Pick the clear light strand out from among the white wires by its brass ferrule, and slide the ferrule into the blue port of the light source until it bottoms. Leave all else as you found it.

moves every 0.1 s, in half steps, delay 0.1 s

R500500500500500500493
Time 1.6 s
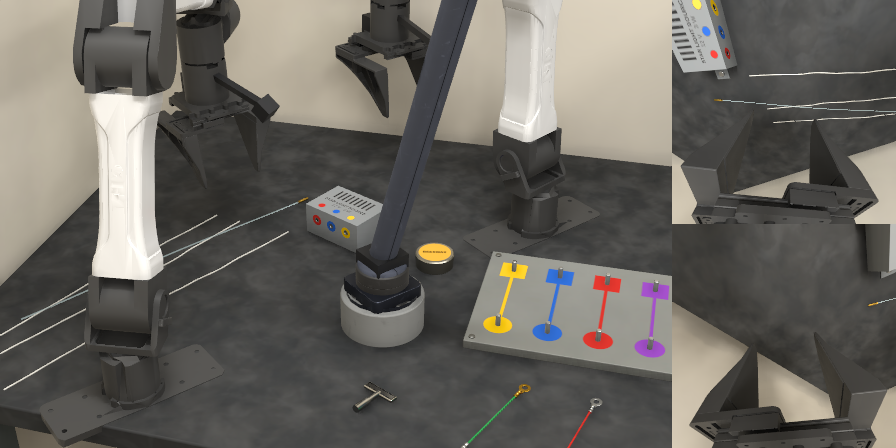C531 R520672613501600498417500444075 L459672563500600499417499444075

R490502494500490500500 L489500490
R476504487500474500490 L473500476
R459506475500454498500 L454500456
R443510469500438498493 L436496442
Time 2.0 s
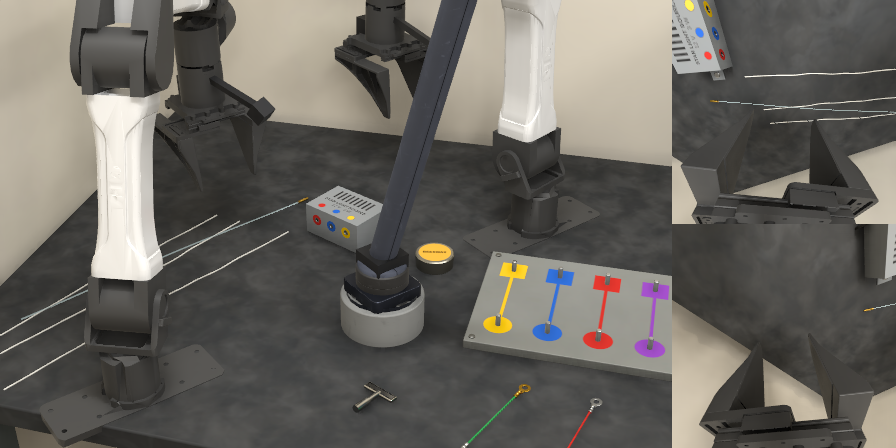C531 R518672611501600498423500437061 L457672561500600498417499444075

R431512463500426498500 L425496430
R426514461500420498493 L424498424
R426516459501416498500 L423500422
R425518457502414500493 L421500421
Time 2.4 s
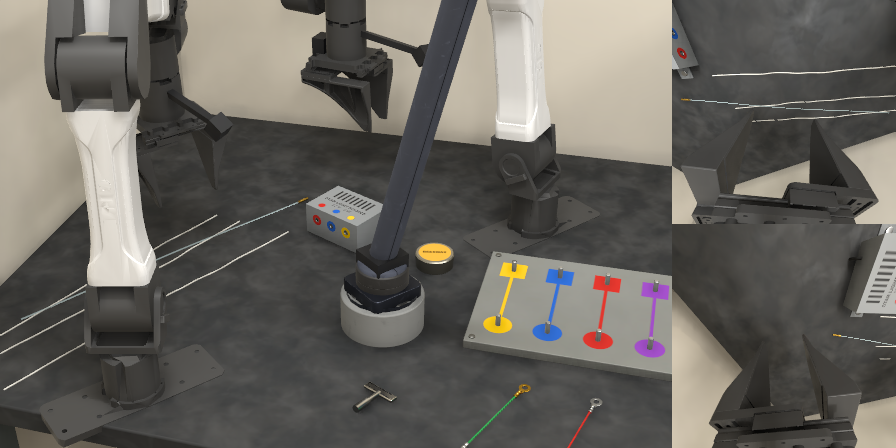C531 R506674605503600499457500410047 L445672549500600499417499444075

R423520457500414500500 L429500429
R423520457500416498493 L443500444
R424526459501416498500 L465502465
R426530461501414498493 L481502482
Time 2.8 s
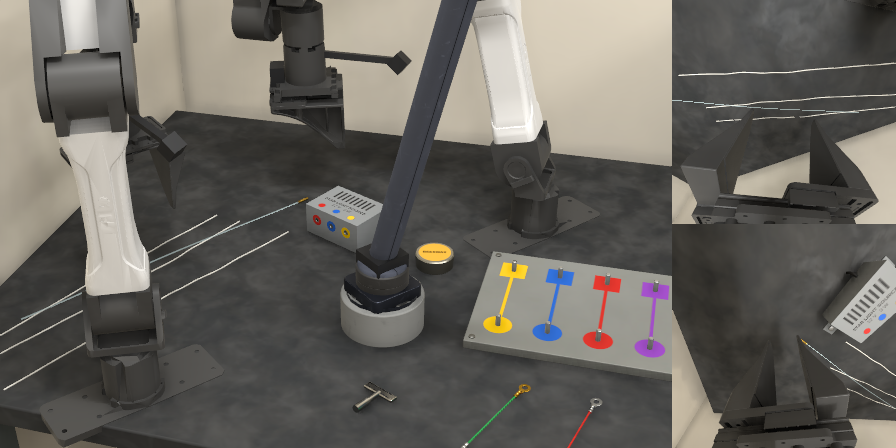C531 R494678597504600500506500400033 L433672538500600499417499444075

R429538462500414498500
R433544463500414498495
R443548469501432498500
R455548476502458500500
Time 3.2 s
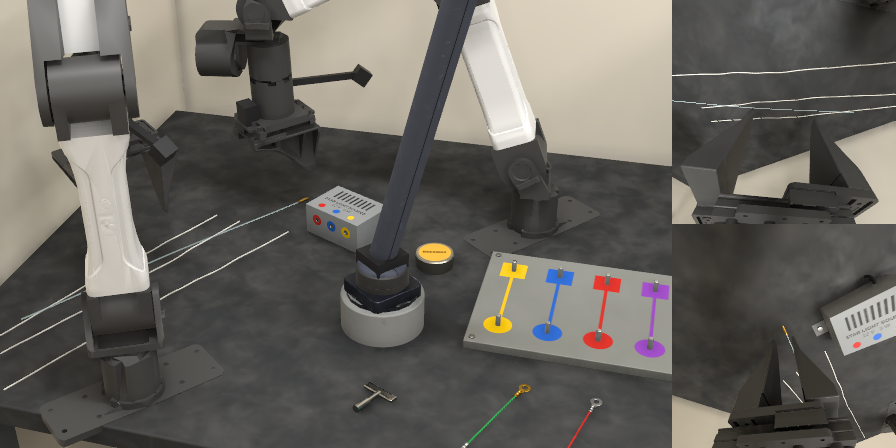C531 R482684591504600502554500416021 L432672537500600498417499444075

R469544483500480500500
R481536490
R491526496
R498518499
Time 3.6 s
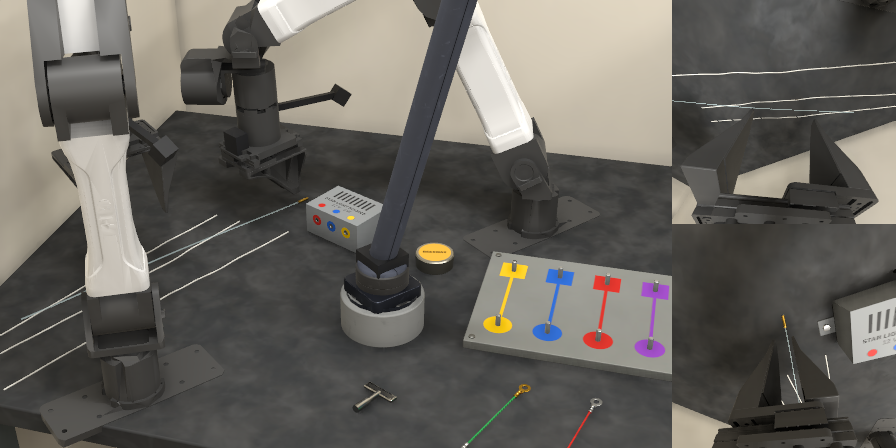C531 R477691588504600503564500423021 L432672537500600498417499444075

R500514498
hold
hold
hold
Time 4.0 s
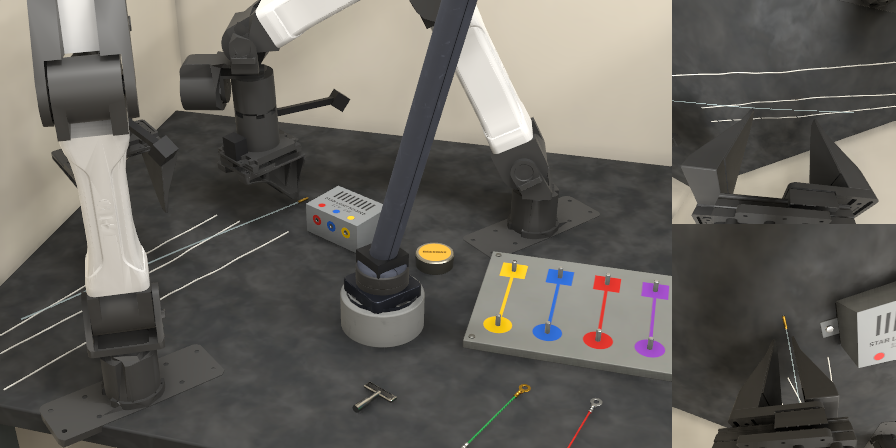C531 R477692588504600503564500423021 L432672537500600498417499444075

R511514501501502498496
R517522504503504497493
R519526501505504495500
R513522501505504497500
R507518502
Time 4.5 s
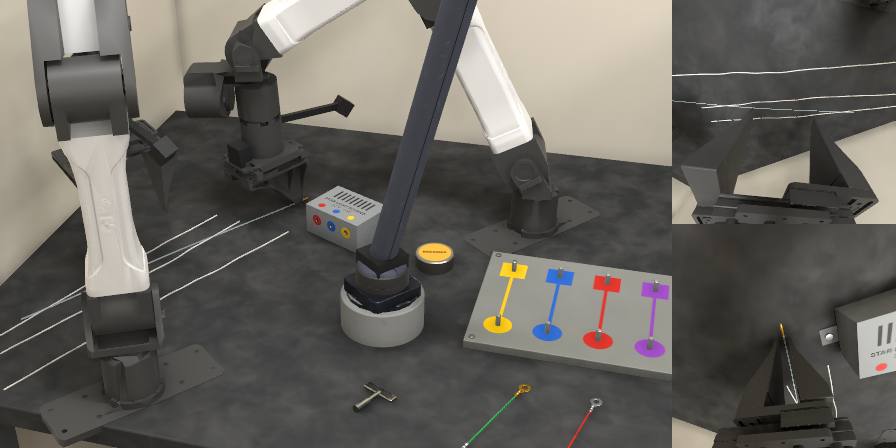C531 R479695588506600504563500422014 L432672537500600498417499444075

R502516501
R504516501
R504516499
hold
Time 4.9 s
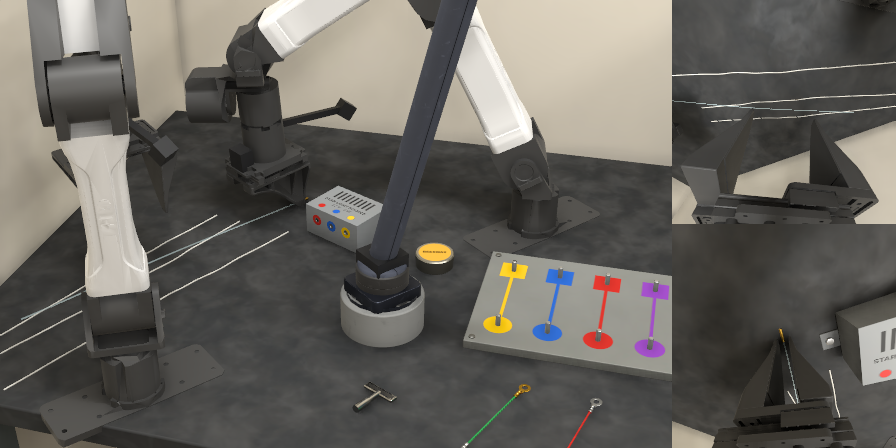C531 R479696589506600506561501421014 L432672537500600498417499444075

hold
R504516499500500498494
hold
hold
hold
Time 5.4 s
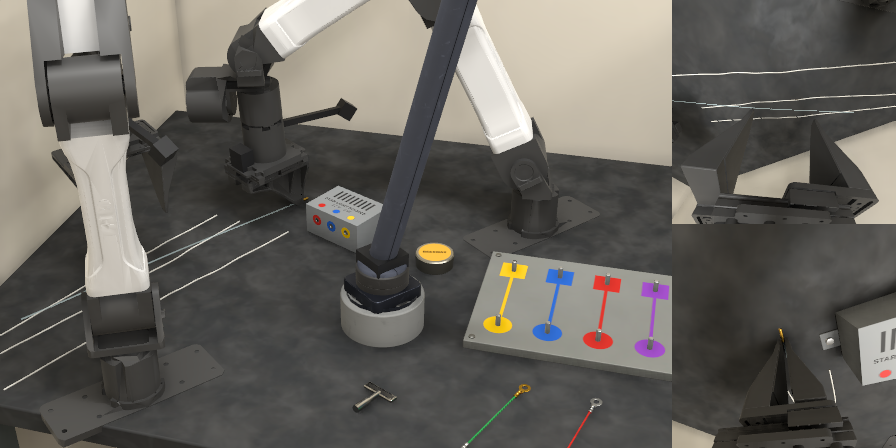C531 R479696589505600506562501421006 L432672537500600498417499444075

R504516499500500498494
hold
hold
hold
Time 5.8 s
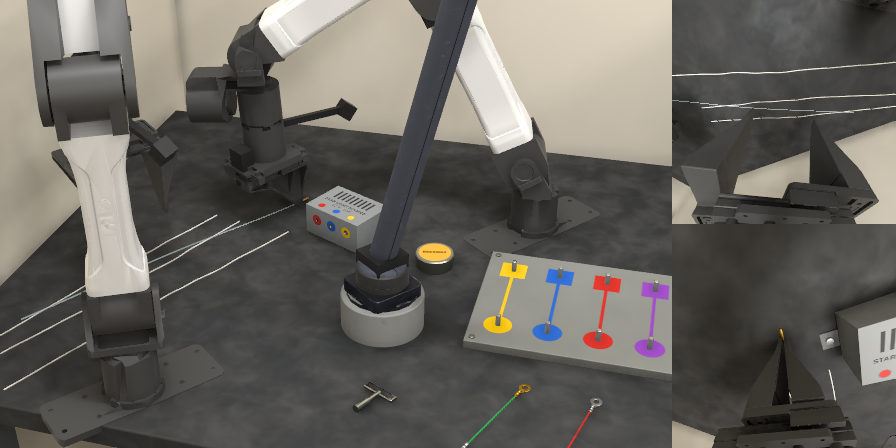C531 R480696588505600505562501421003 L432672537500600498417499444075

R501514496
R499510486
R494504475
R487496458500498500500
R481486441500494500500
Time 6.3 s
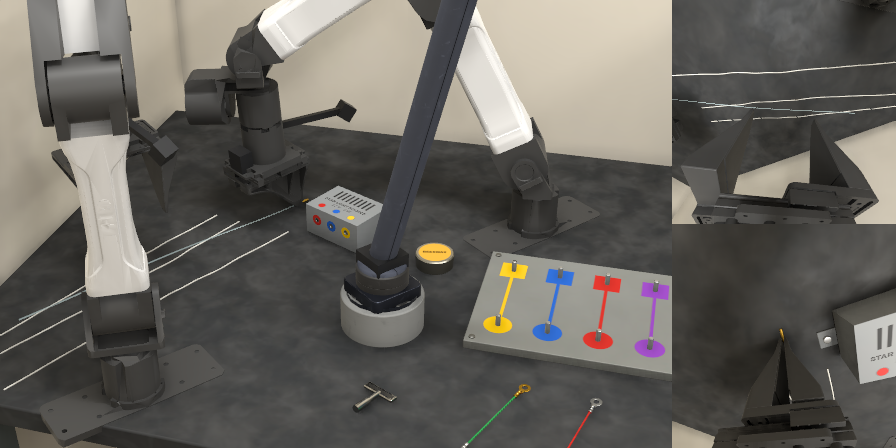C531 R479696586506600506562501421003 L432672537500600498417499444075

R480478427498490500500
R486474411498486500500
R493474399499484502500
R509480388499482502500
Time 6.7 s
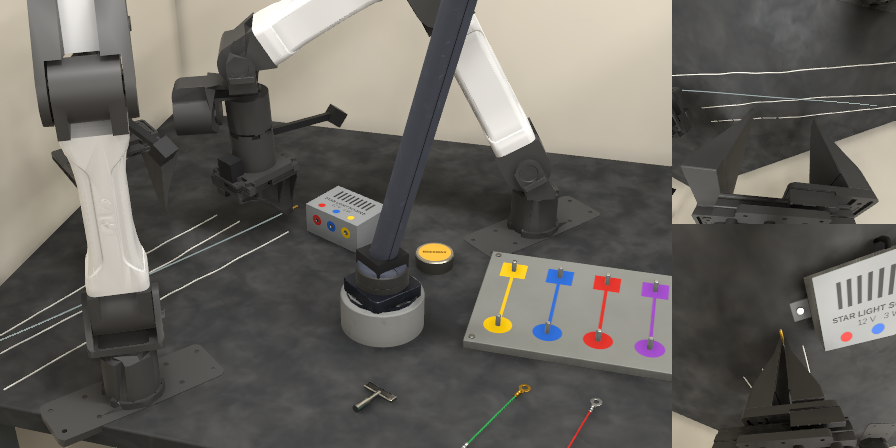C531 R477692574505600506567501425003 L432672536500600498417499444075

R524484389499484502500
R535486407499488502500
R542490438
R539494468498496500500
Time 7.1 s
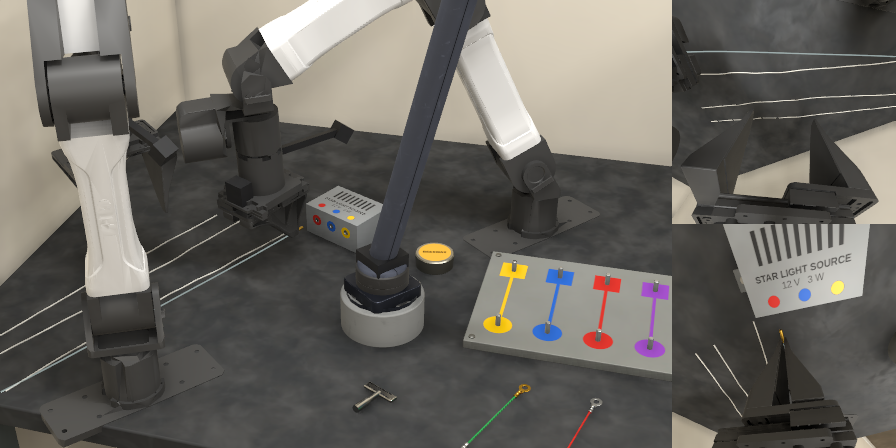C531 R480690556503600506573502431003 L432672537500600498417499444075

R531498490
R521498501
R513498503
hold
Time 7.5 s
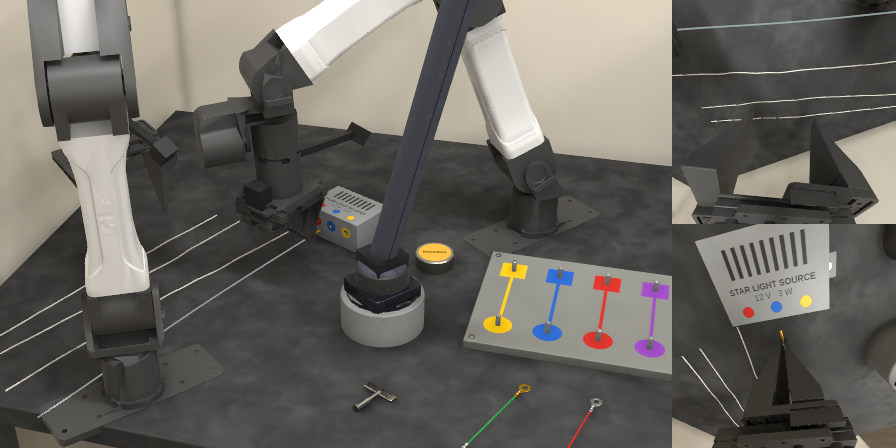C531 R485690554503600505574501432003 L432672536500600498417499444075

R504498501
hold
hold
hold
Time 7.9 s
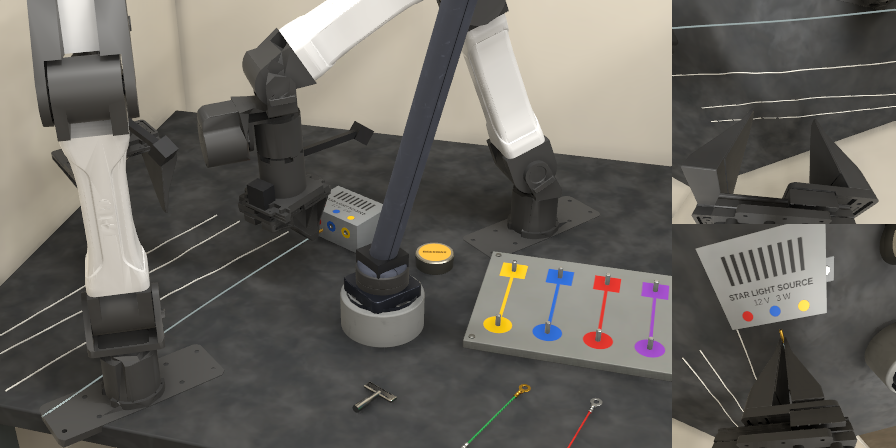C531 R486690555503600505574501432003 L432672536500600498417499444075

hold
R508498506499502502500
R515498513497504505500
R518498516
R514498515
R511500510
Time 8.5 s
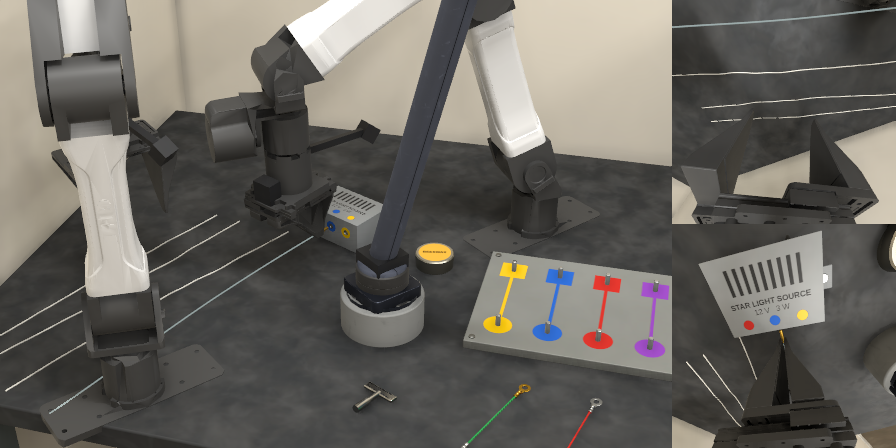C531 R488689556502600504573502431003 L432672536500600498417499444075

R508500508
hold
hold
hold
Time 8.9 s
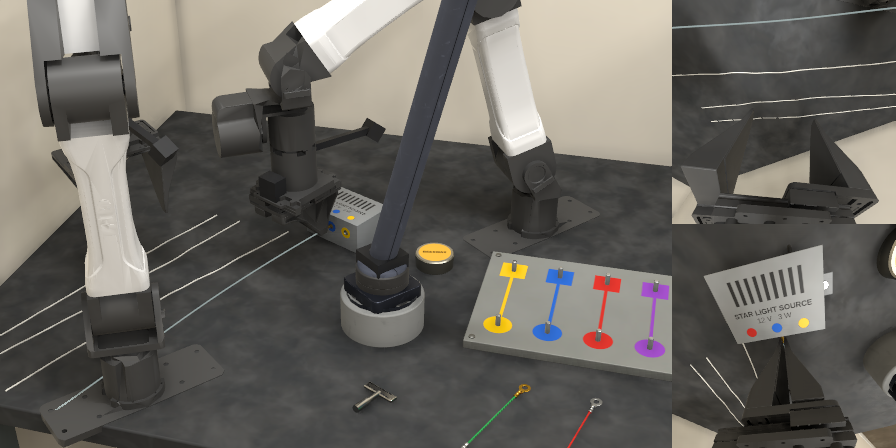C531 R489689558500600504572502431003 L432672536500600498417499444075

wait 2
R507502504501500496500
R510504506
R513504509502500493500
R517506512504500491500
R525504517505500488500
R535502524509502485500
R550498535513502478500
R567494545518502471500
R582486556524502465500
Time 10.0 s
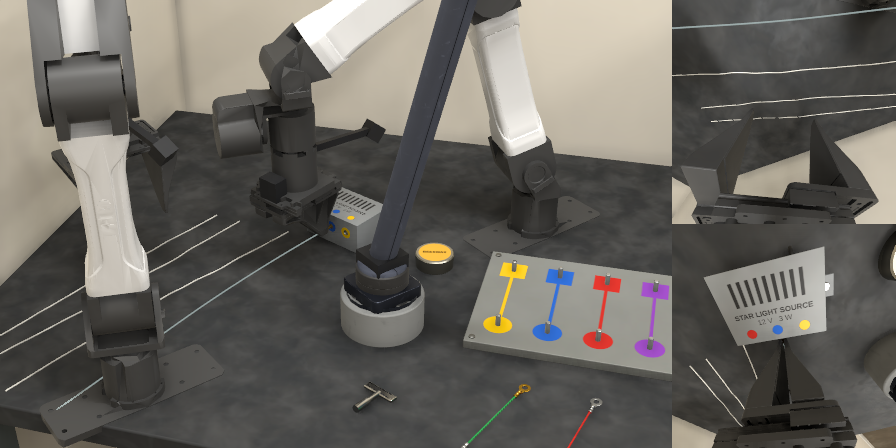C531 R490690559502600505573502431003 L432672536500600498417499444075

R596480563527502460500
R610474570528502454500
R627470582532502447500
R635466586534502444500
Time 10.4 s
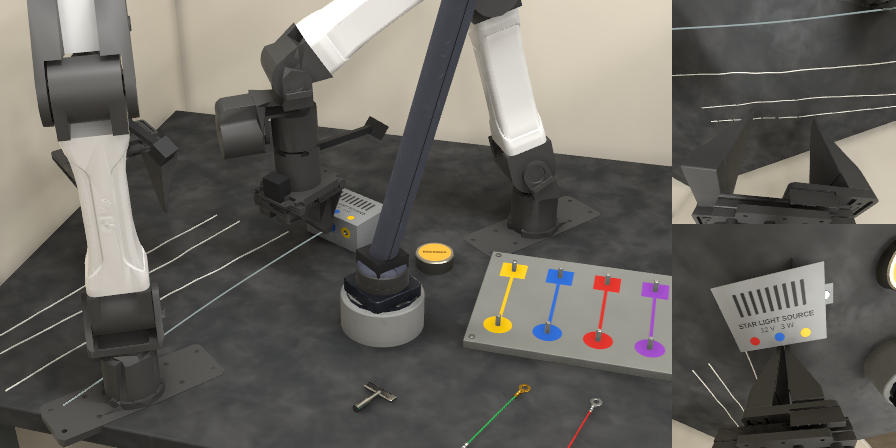C531 R491690560503600507573502432003 L432672536500600498417499444075

R639466587535504442500
R641466589
hold
hold
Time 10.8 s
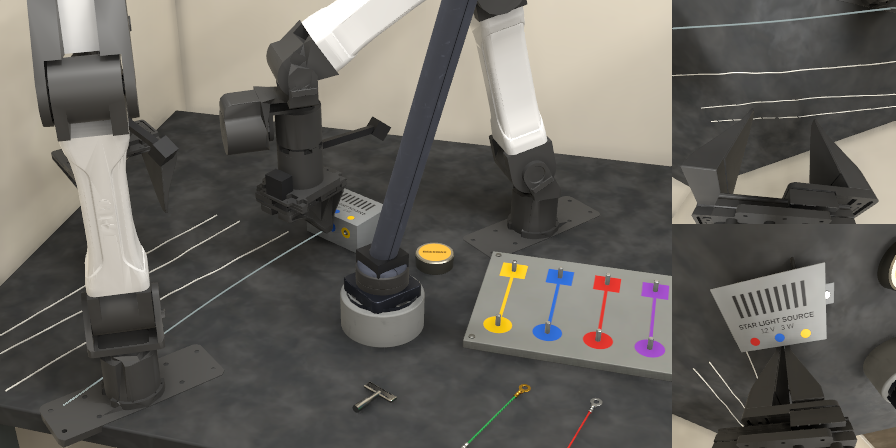C531 R491690560501600505573503432003 L432672536500600498417499444075

R622472577534502444500
R603478565531502451500
R586482555527502460500
R566488543523502468500
R549492533517500477500
R532494521513500485500
R515498509506500492500
R498500499502500500500
R491500496499500504500
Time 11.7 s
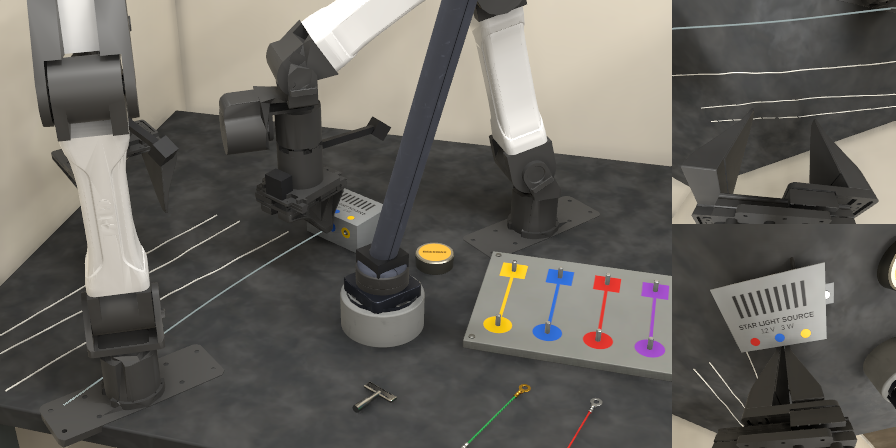C531 R490690559500600504573503432003 L432672536500600498417499444075

R486500493497500505500
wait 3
R495500497499500502510
R500500500500500500527
R501500498
hold
hold
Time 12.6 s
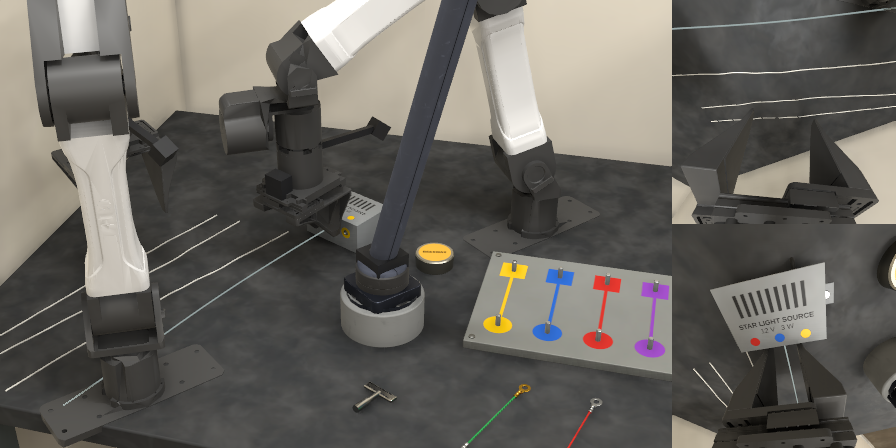C531 R491690559500600504573503432030 L432672536500600498417499444075

R500498500498500500508
R500490498
R499478496499500502508
R495464495497500505500
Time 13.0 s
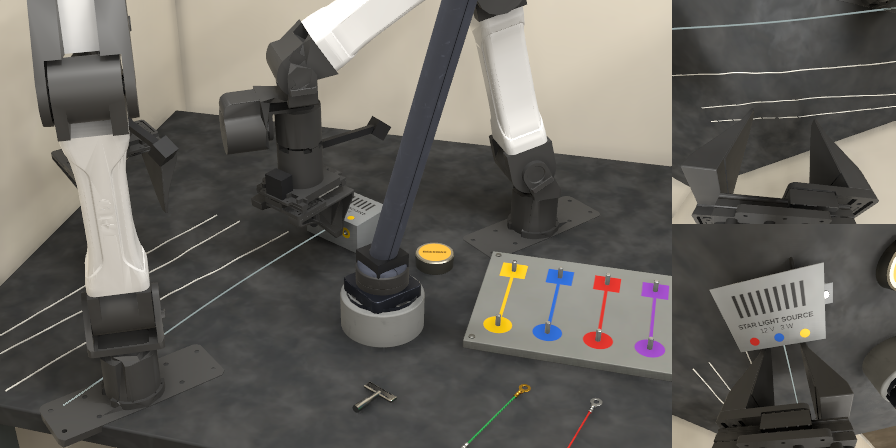C531 R491689559500600504573502432046 L432672536500600498417499444075

R490450492495500505507
R486434485494500508500
R483424480492500508500
R483426480492500508500
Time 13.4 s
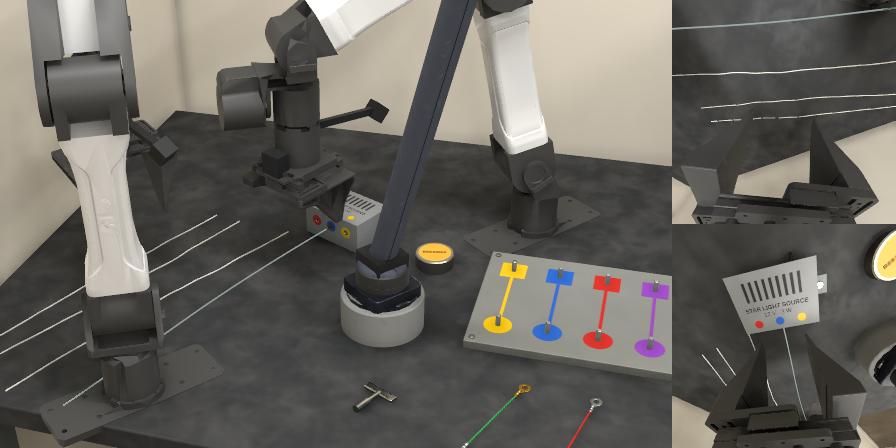C531 R489681558497600501573503432053 L432672536500600498417499444075

R485438481493500506500
R493460487
hold
R499492496
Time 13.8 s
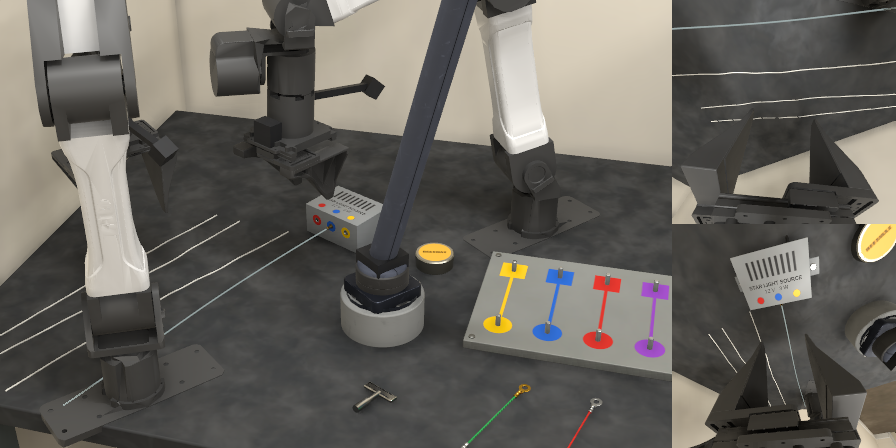C531 R487672555494600498573503432053 L432672536500600498417499444075

hold
hold
hold
hold
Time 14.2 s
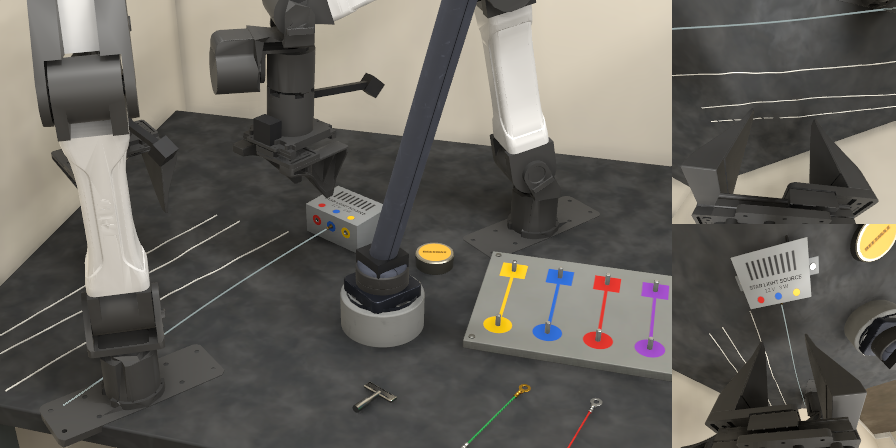C531 R487672555494600498573503432053 L432672536500600498417499444075

hold
hold
hold
hold
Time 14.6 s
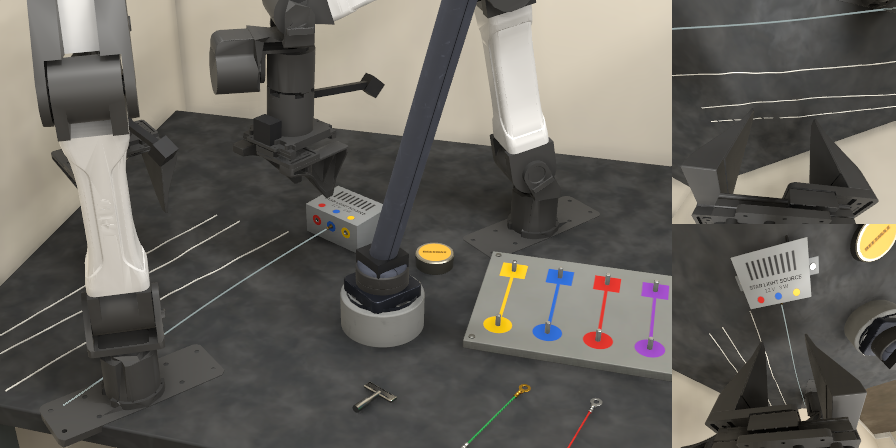C531 R487672555494600498573503432053 L432672536500600498417499444075

done
